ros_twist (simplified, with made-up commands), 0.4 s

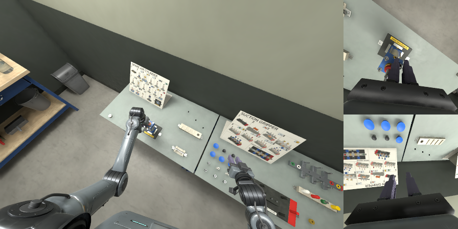R 363 -300 314, 71 0 -71, 0 100 -1, 30. L 464 295 169, 0 0 -100, -12 99 0, 13. Base. Head 15 64. Camera 220 16 992, 42 11 -90, 26 -97 0

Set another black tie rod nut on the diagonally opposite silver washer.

right_twist: {linear: {x: 0.000, y: 0.000, z: 0.000}, angular: {x: 0.00, y: 0.00, z: 0.00}}
right_gripper: {position: 0.030}
left_twist: {linear: {x: 0.008, y: -0.007, z: -0.002}, angular: {x: 0.00, y: 0.00, z: 0.87}}
left_gripper: {position: 0.008}
cmd_vel: {linear: {x: 0.000, y: 0.000}, angular: {z: 0.000}}
head: {pan: 0.00, tilt: 0.00}
